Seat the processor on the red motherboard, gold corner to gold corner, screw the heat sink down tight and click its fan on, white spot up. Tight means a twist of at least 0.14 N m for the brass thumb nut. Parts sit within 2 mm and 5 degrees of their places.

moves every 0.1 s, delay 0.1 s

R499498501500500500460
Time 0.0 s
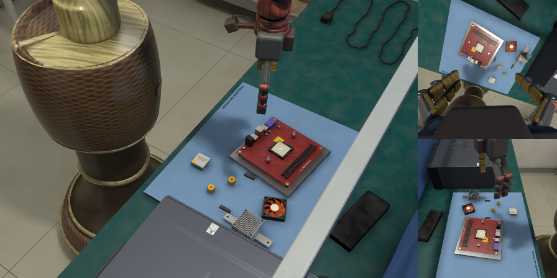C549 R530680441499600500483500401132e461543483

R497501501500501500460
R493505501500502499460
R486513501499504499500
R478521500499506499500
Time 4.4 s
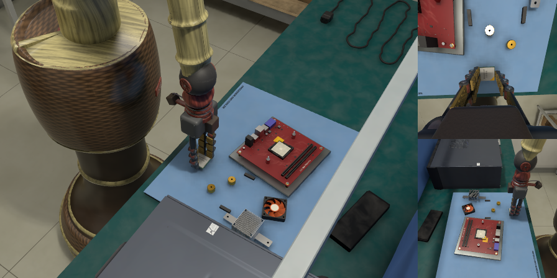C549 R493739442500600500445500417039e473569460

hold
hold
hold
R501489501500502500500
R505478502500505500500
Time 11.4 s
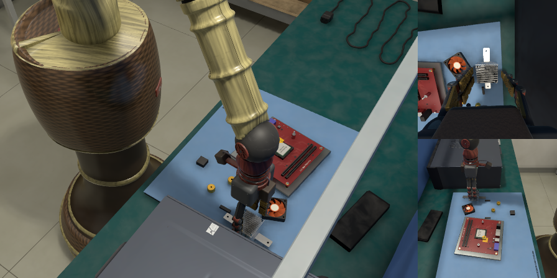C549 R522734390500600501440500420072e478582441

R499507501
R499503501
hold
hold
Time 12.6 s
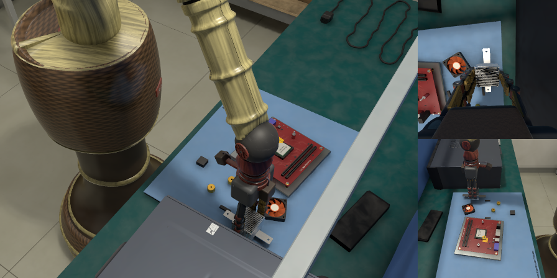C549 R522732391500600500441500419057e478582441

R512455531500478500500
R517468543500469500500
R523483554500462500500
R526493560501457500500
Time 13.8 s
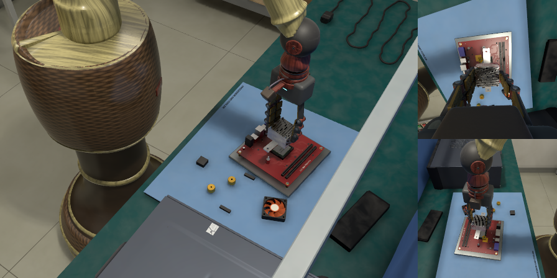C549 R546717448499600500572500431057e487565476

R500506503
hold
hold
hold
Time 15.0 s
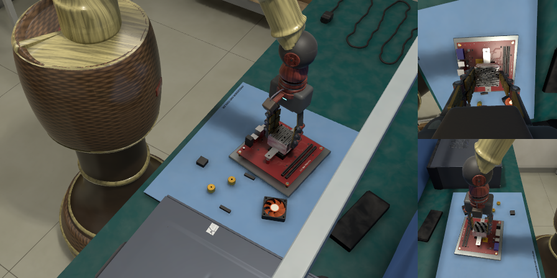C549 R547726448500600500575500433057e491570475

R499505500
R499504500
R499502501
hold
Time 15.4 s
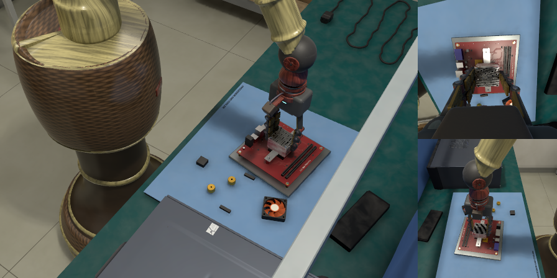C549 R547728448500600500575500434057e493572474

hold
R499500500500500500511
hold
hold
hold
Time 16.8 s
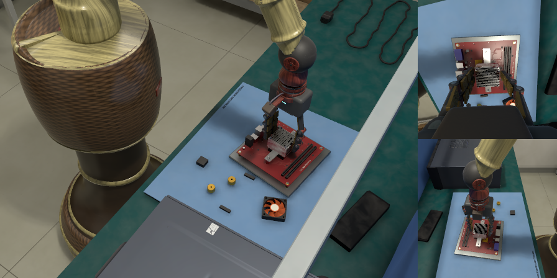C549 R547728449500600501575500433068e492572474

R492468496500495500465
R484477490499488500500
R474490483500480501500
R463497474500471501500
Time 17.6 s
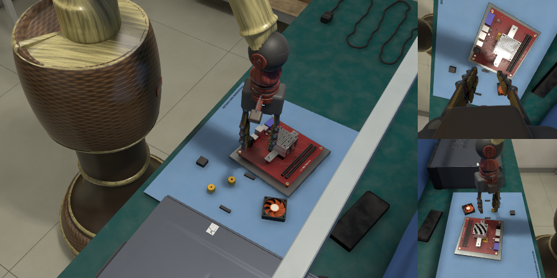C549 R524718433500600501599500489042e475562466

R470532481499477501500
R482529490499486501500
R492519495499493500500
R496508499
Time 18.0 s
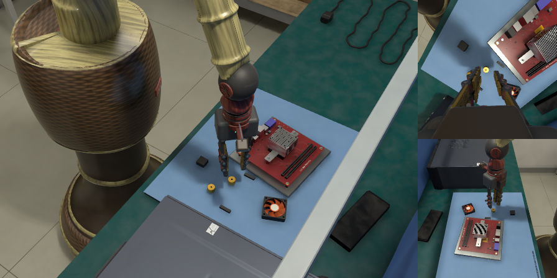C549 R514729426500600501599500516033e476568459

R498502501
hold
hold
R500506501
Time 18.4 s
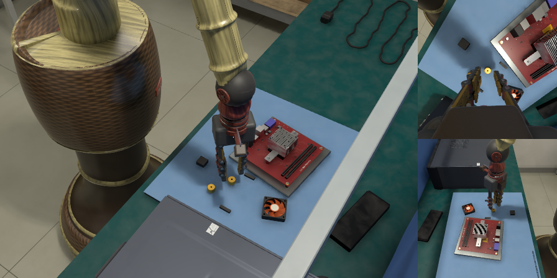C549 R513731426500600500598500518033e476569458

R501514500
R501517501
R501514501
R500509501
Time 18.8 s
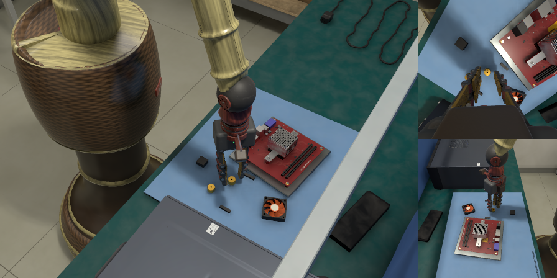C549 R513736426500600500598500518033e479573457

R499504501500500500467
R498501501
hold
R499499501
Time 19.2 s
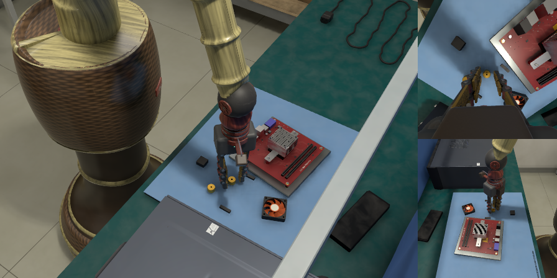C549 R513740426500600500598500518033e480575455

hold
hold
hold
hold
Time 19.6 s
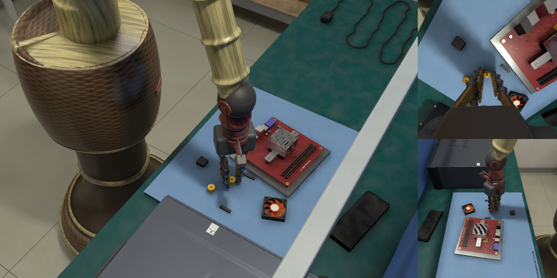C549 R514740426500600500598500518019e480576455

hold
R499490501
R500479502
R502463503500499500500
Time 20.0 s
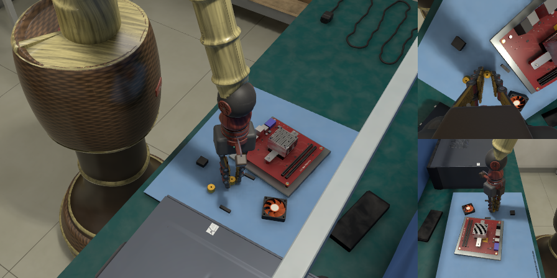C549 R513739426500600500598500518018e479575456

R505453506500497500500
R514448512500492500500
R524453520500488500500
R536467530500482501500
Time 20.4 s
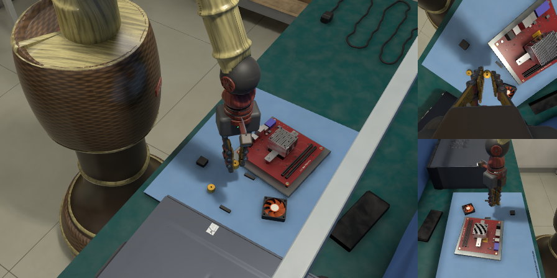C549 R516722428500600500597500523018e474563463

R545481536500478500500
R550493540501475500500
R551497541501475499500
R548498541501475499500
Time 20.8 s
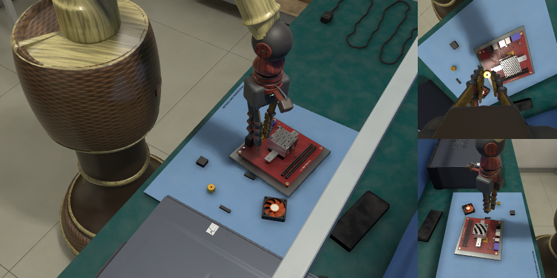C549 R533713441499600499587501550018e479560474

R545498538500477499500
R537499531500481499500
R527501523501486499500
R515505513501491499500
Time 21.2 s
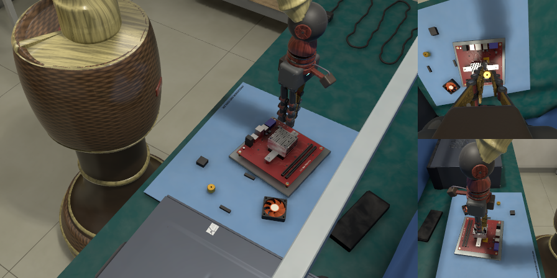C549 R552713456499600499567501574018e488564482

R508507506
R502506502
hold
R499498500500499500500
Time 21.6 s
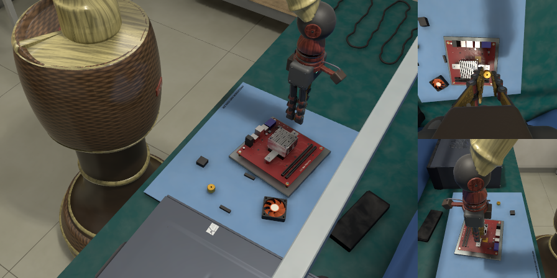C549 R557716460500600500561500579018e492566483

hold
R499499500500500500500
hold
hold
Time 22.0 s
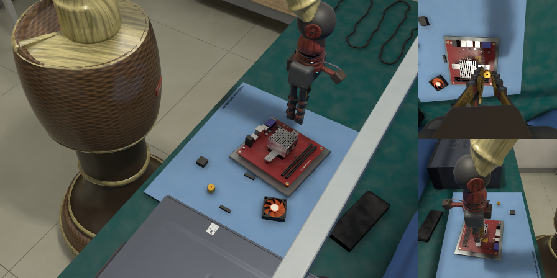C549 R557716460500600500560500580018e492567483

R499498499
R498498499
hold
hold
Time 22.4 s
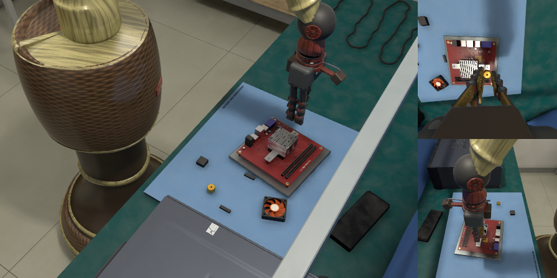C549 R556716459500600500560500580018e492567483

hold
R500505500
R500512500
R499519501
R499519501
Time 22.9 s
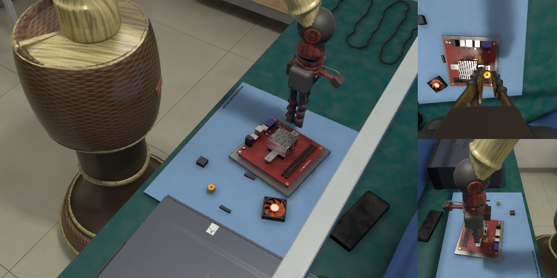C549 R557720459500600500560500580018e493568482

R499516501
R499511500
R499507500
R499504500
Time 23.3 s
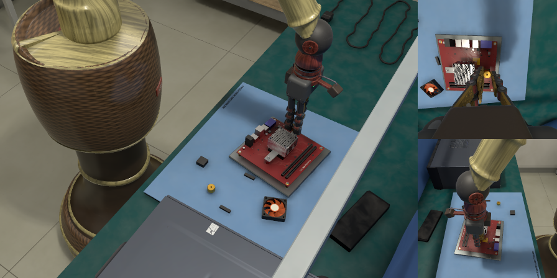C549 R557727459500600500560500580018e497573481

R499503500
R499504500
hold
hold
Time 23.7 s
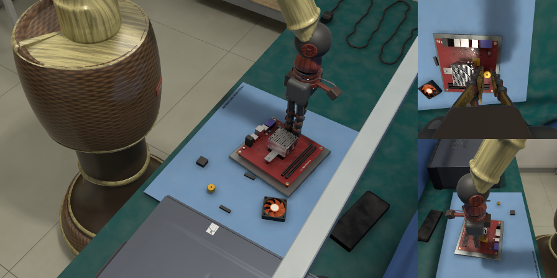C549 R557728459500600500560500580018e498574481

R499500500500524500500
R499500500500548500500
R499500500500561500500
R499500500500562499500
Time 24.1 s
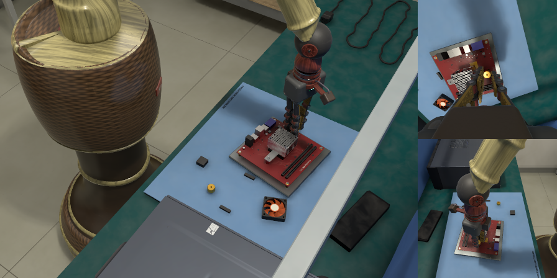C549 R557728459500600500588500548018e498574481

R499499500501562499500
R500499500501562499500
R500499500501562500500
R500499500500561500500
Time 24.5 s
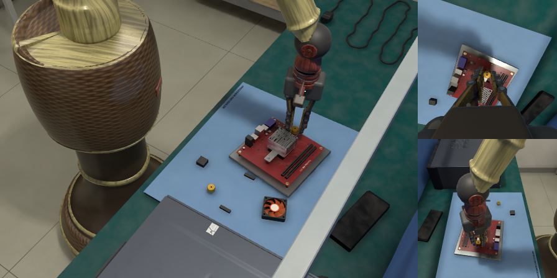C549 R556728459500600500593500463018e497574480

R500499500500561499500
R500499500500562499500
R500499500500562499500
R500499500500561499500
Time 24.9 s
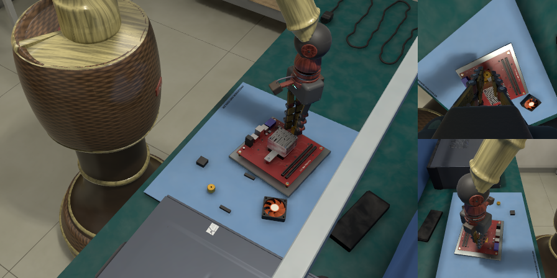C549 R556728459499600500521500402018e497575481

R500499500500561499500
R500499500500562499500
R500499500500562499500
R500499499500561499500
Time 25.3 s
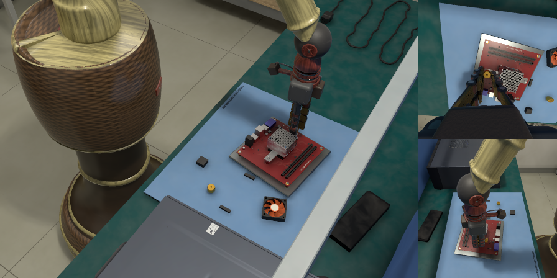C549 R556728459499600500439499421018e497575481

R500499499500561499500
R500499499500562499500
R500499499500562499500
R500499499500562499500
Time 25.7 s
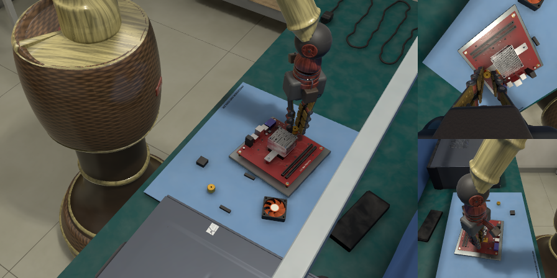C549 R556728459499600500400499495018e497575481

R500499499500561499500
R500499499500561499500
R500499499499562499500
R500499499499558499510
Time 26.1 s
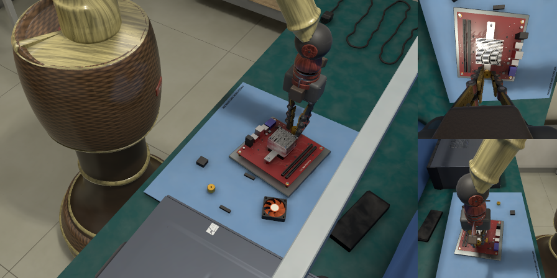C549 R556728459499600501424499565018e497575480

R499499499499537499507
R499499499500515499500
hold
hold
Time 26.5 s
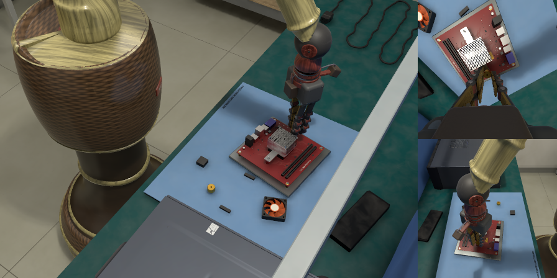C549 R557729459500600501460499592024e497575480

hold
hold
hold
hold
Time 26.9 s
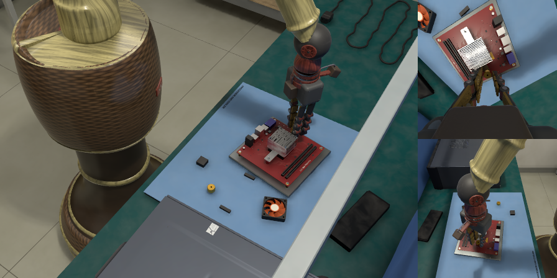C549 R556729459500600500459500591025e497575480

hold
R499498501
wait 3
R499497500500476500500
R499496500499452500500
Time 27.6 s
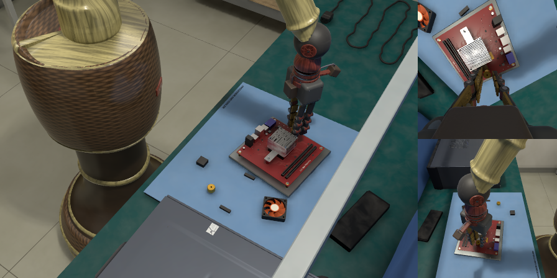C549 R556728459500600500457500590025e497574481

R499497500499440500500
R499498500500440500500
R499498500500440500500
R499498499500439500500
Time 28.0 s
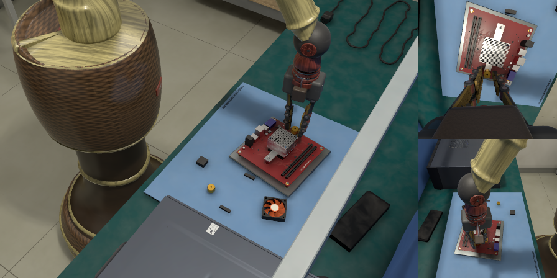C549 R556728459500600500402500519025e497574481

R499499500499439500500
R499499500499439500500
R500498500500439500500
R500498500500439500500
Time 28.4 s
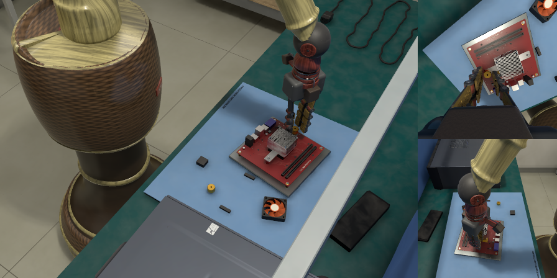C549 R556728459500600500416500446025e497574481

R500498500499440500500
R499499500499439500500
R499498500499439500500
R499498500500439501500
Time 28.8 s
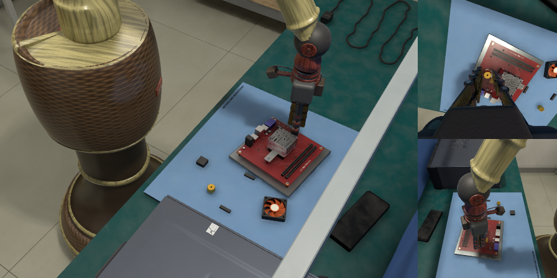C549 R557728459500600500486500401025e497574481

R499498501500440501500
R500499501500440500500
R500499502499439499500
R500498503499439500500
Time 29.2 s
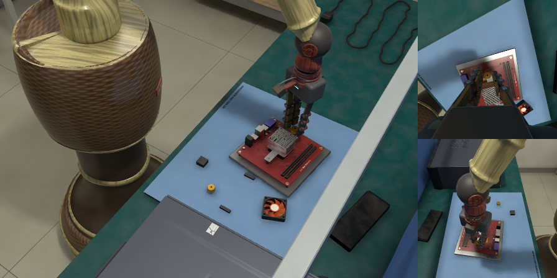C549 R557728459500600500565501424025e497574481

R499498504499439500500
R498498504500439500500
R497498502500439500500
R497498499500440500500
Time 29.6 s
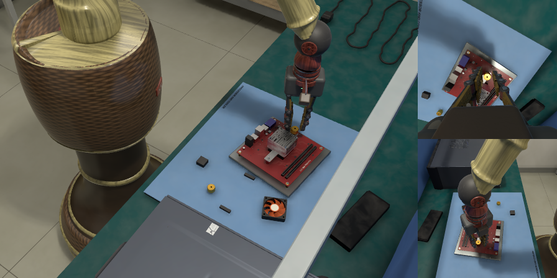C549 R557728461500600500599500511025e497574482

R498499496500440500500
R500499495500443500490
R501499497499460500500
R500500499
